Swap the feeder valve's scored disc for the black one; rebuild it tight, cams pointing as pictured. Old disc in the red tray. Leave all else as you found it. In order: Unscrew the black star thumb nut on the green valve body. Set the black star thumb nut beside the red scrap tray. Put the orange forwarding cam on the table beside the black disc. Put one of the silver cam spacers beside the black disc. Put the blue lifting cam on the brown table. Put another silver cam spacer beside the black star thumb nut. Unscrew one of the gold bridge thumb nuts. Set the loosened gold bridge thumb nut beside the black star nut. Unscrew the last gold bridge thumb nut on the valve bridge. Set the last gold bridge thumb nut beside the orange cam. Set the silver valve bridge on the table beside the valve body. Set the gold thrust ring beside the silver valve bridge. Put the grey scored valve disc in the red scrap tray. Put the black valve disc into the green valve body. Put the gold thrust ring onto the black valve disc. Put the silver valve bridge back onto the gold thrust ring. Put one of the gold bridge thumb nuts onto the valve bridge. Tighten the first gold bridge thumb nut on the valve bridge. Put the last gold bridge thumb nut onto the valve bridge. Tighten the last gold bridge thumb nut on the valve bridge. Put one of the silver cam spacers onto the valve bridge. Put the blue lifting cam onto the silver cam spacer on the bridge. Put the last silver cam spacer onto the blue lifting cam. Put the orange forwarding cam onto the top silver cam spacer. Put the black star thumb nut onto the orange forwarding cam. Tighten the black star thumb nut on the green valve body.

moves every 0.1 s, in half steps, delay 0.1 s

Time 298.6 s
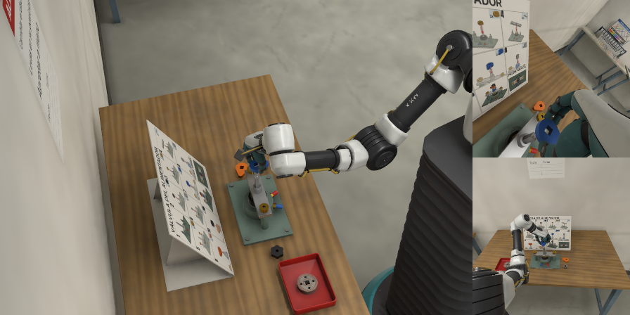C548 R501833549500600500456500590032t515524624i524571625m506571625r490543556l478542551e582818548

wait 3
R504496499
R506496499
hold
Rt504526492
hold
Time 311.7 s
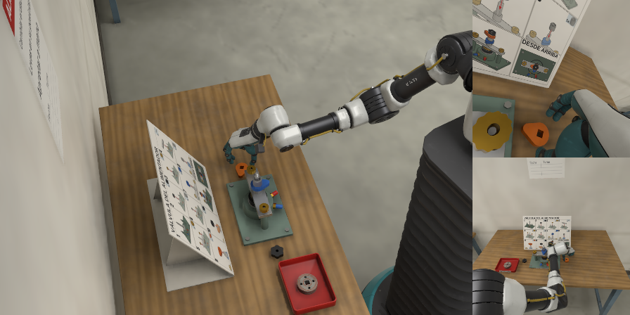C548 R489875590500600500404500529050t515514624i524579625m506580626r490540566l479539559e593824595

R500520500500498500500
R500528500500496500500
R500530500
R502522500
R502512500t500512500i500488500m500487500
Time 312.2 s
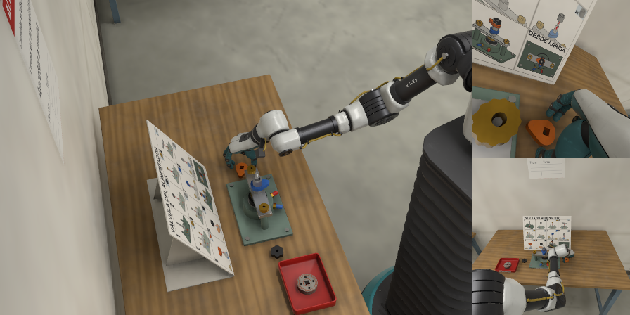C548 R488882590500600499404500527050t515514624i524579625m506580626r490540566l479539559e592825593

hold
R502498498t500504500i500496500m500495499
Rt501507498i499498499m500498498r500501499l500500499
Rt502519495i499493498m500494497r500500497l500500497
Rt503529492i498487497m499488496l501500497
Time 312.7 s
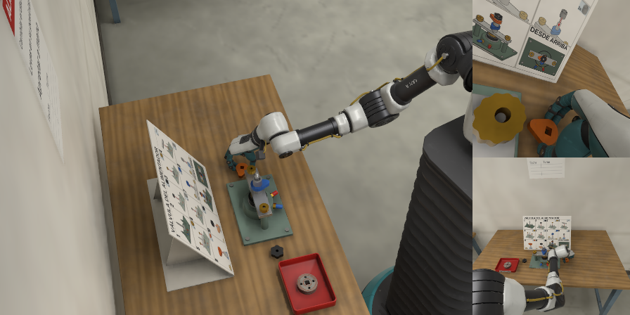C548 R488883590500600500404500527034t515522624i524572625m506572625r490540565l479539558e592825593

R502488500t502526493r500500497
R502474500t502526492i498485496m499486495r500500497l501501498
R502452498502498500500r500500497l501500498
R501426496500494500500t502526492i499484496r500500497l500500498
R505402491500490500500r500500497l500500498
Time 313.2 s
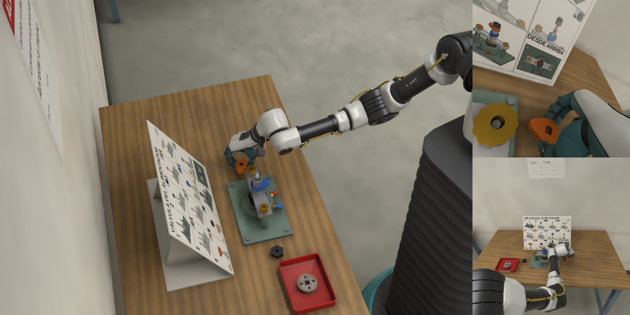C548 R488875590500600500403500525032t515524624i524571625m505571625r490540561l479540555e592824596

R509388482500484500500
R513384466500482500500m500487496r500501497l500501498
R516386449500480500500
R520396434500480498500
R524408421500480498500r499501499l500501499
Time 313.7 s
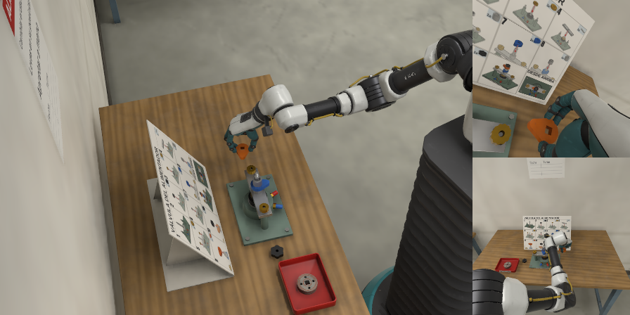C548 R491849581500600500401499510032t515524624i524571625m506571625r491541557l479541552e591819603

R528420407500480498500
R531436400500480500500
R532450398500482500500r500502499
R531466404500484500500
R526478419500486500500
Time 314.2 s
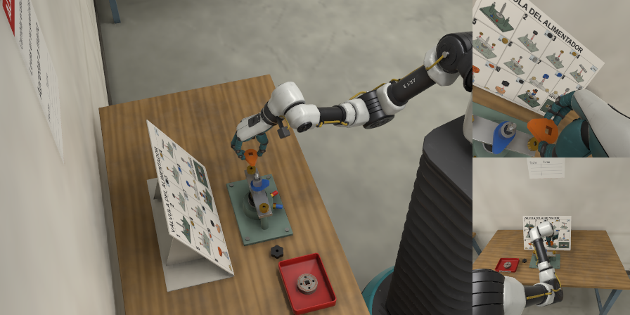C548 R498834558500600500400500495032t515524624i524571625m506571625r490543556l478541551e588824585

R519486440500490500500
R511492466500494498500
R506496487
hold
hold
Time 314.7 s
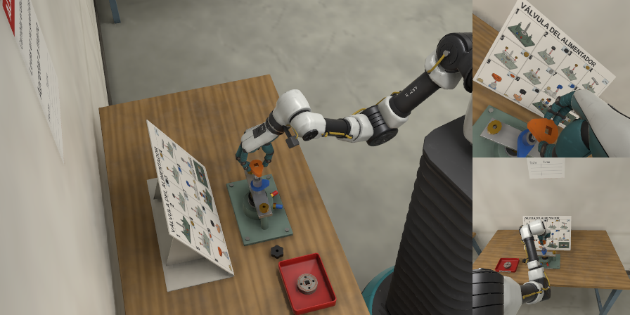C548 R501833549500600500401501489032t515524624i524571625m506571625r490543556l478541551e588826577

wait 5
R504496499
hold
hold
R504494497
R504496497
R504504499498500500500
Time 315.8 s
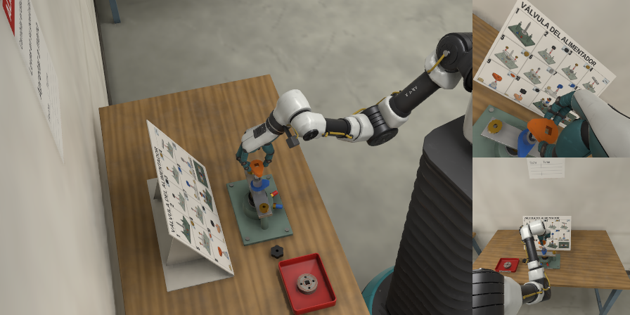C548 R501833549500600500401500489032t515524624i524571625m506571625r490543556l478541551e589826576

R502516500496502501500
R502530502
R504538501
R504538499498500500500
R504532497t502527491i497485496m501488496
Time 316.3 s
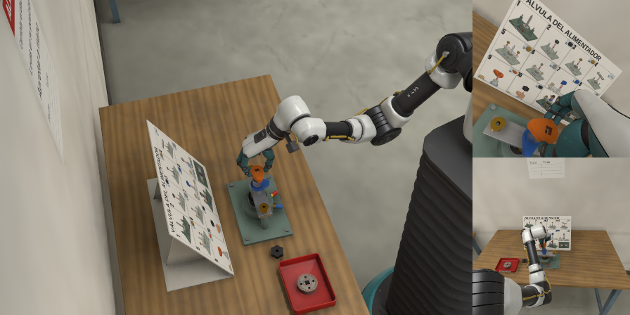C548 R501841550500600498400500490032t515523624i524571625m506571625r490543556l478541551e592828578

R504526497
R502518500500500502500
hold
hold
R504498497
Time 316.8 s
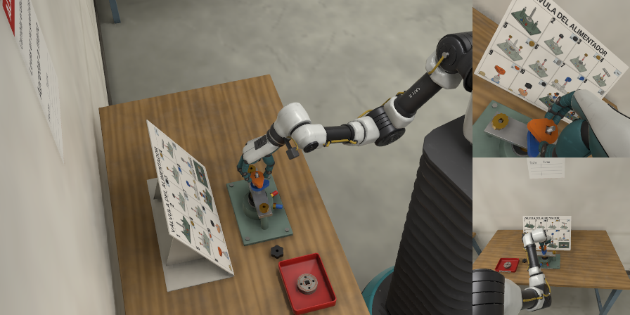C548 R501846549500600498400499490032t514524624i524571625m507571625r490543556l478541551e594829579

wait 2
Rt502514497i499492499m500493499
Rt501500500i500499500m500499500
Rt500498500i500502500m500502500
Rt500496500i500504500m500504500
R504486499t500491500i500509500m500509500r500499502l500499502
R504472497500498500500t501491500i500509500m500509500r500500504l500499504
R505468483500488500500t501494500i500504500m500504500r500499503l500499503
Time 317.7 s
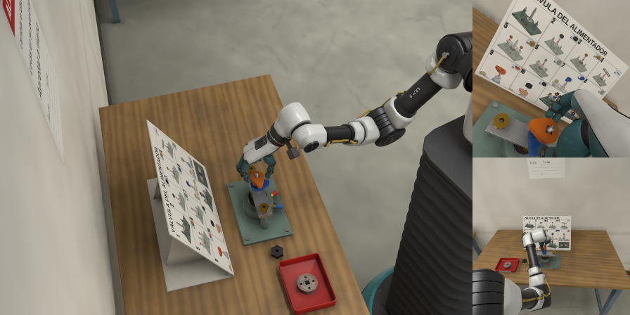C548 R501844549500600498401500490050t514515624i524580626m507580626r490542558l478541553e594829579

R510478464502472500500t501500500i500498500m500498500r500498506l501499505
R519496440502456500500i500497500r500498505
R524510421502444500500l501499504
R528526410500434500500r500500502l500500502
R528534408500430502500r500500502
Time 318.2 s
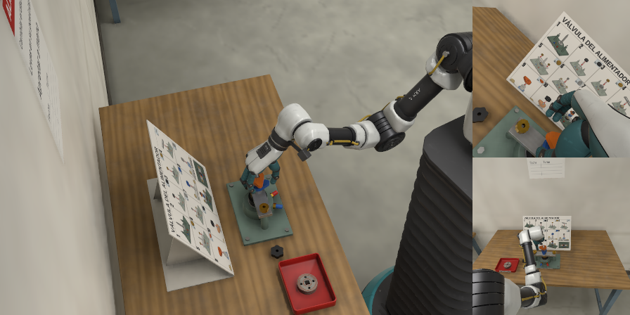C548 R506844534501600499412500453048t515515624i524578626m507578626r490540564l479539559e594830571

R527544413500430502500l500500501
R525552417500434502500
R526566421500446500500
R523576426498464500500
R519582442498482500500
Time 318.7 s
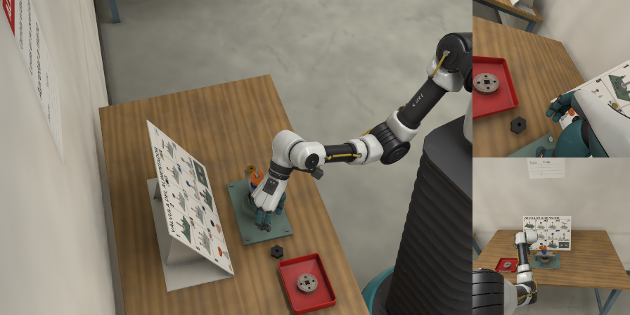C548 R511860514501600500445500416048t515515624i524578626m507578626r490540566l479539560e595830560

R514580461500494502500
R511566480
R507544491
R504520497
hold
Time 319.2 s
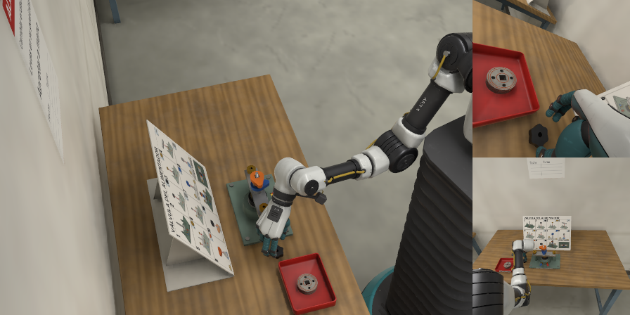C548 R513874509500600500448500415048t515515624i524578626m507578626r490540566l479539560e599831555

hold
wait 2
R502504500
R502514500
R502524500
R502530500
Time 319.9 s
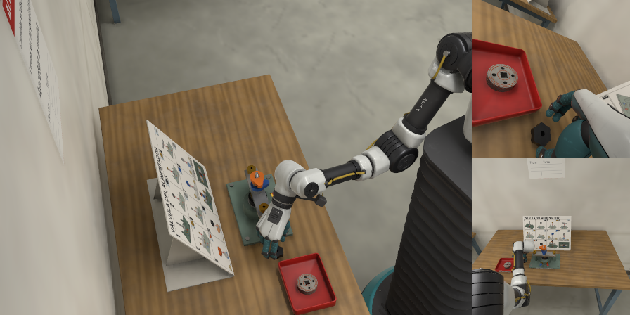C548 R513877509500600500448500415048t515515624i524578626m507578626r490540566l479539560e599831555

R504526499
R504518499t500506500i500494500m500493500
Rt500512500i500487500m500487500
R502500500
Rt500505500i500494499m500494499
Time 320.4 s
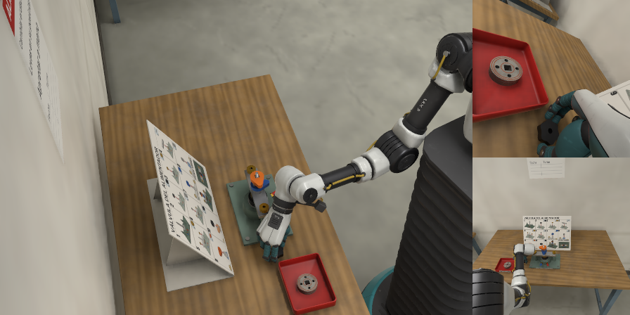C548 R513882509500600500448500415033t515522625i524569626m507570626r490540566l479539560e599831555

Rt501506499
Rt502520495i498492498m499490496r500500498l500500498
R502496500t503532489i498486496m499485494r500500497l501500497
R502484500t503534487i498483495m499483493
R502468500500498500500t503534487i498481494m499481492r500500497l501501497
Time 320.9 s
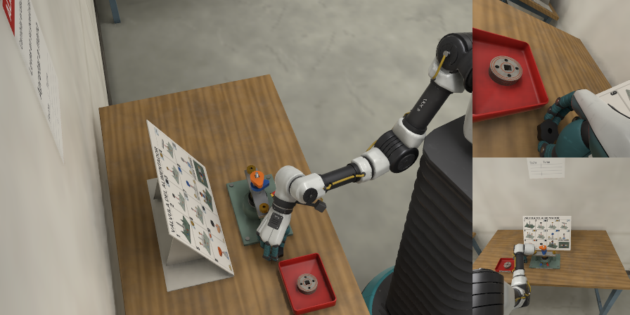C548 R513881509500600500448500415029t515524624i524569625m506569626r490540563l479539557e599831555

R502446500500494500500r500500497
R502428502500486500500l500500498
R499410508500476500500t503532488m501483493r500500497l500500498
R496402515500466500500t503530490i497483495m501484494l500500498
R492400528500462500500t503528491m500485495r500501497l500501498
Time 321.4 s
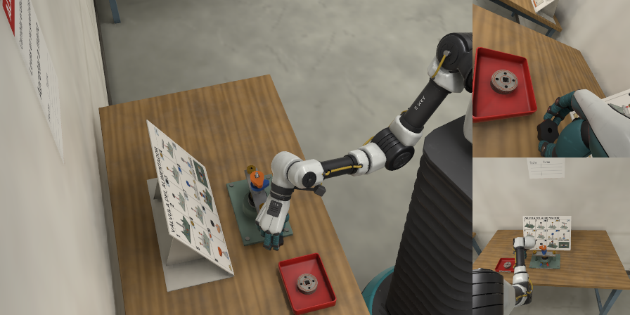C548 R513864510500600500461500408029t515524624i525568625m506568625r490540559l479540554e594829558

R490404538500460498500t503526492i497485496m499486495l500501498
R486412553500460498500t502524493i498486496m500487495l500501498
R484418563500460498500t502523493i498487496m500488495r499501499
R481430572500462500500t502522494i498488497m500489496l500501499
R476436581500460500500t502521494r500501499
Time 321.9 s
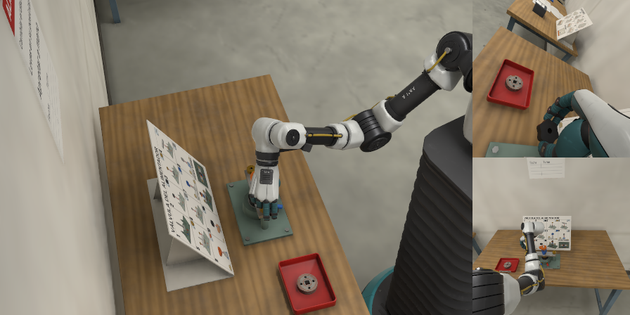C548 R509843524500600500494500400029t515523624i524568625m506568625r490542557l478541551e579820571

R475450587500460498500t502524493i498487497m500488496r500501499
R474458589500462498500t502525492i498486496
R479470582500466500500t503526492m500487495r500501499
R481478572500470500500
R488488553500478500500
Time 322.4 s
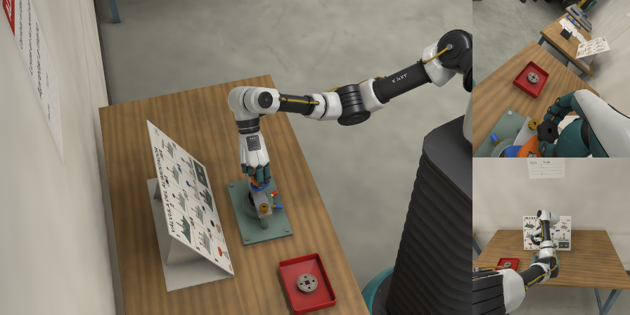C548 R502835545500600499525499403029t515524624i524568626m506568626r490543556l478542551e568807581

R493492533500486500500
R499496518
R501496506502498500500
hold
hold
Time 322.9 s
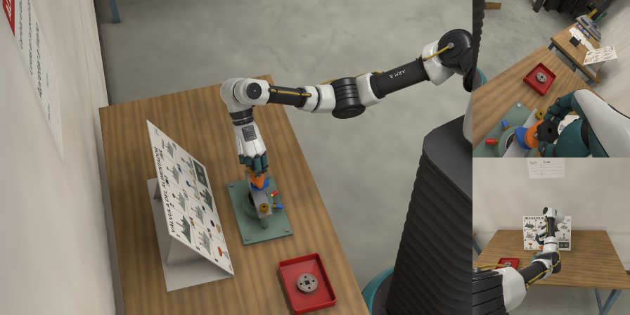C548 R501834549500600500532499405029t515524624i524568626m506568626r490543556l478542551e566804582

hold
R502502500500496500500
R502508500500490500500
R504514497500486502500
R503516495500488502500
R504518497
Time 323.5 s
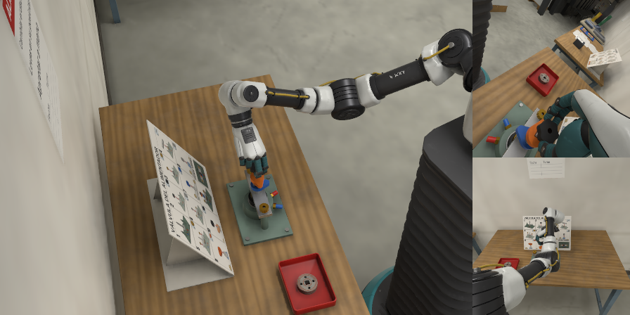C548 R501837549500600500538500407029t515524624i524568626m506568626r490543556l478542551e565803579

R504514499
hold
R504500499
hold
hold
R504502499500498500500
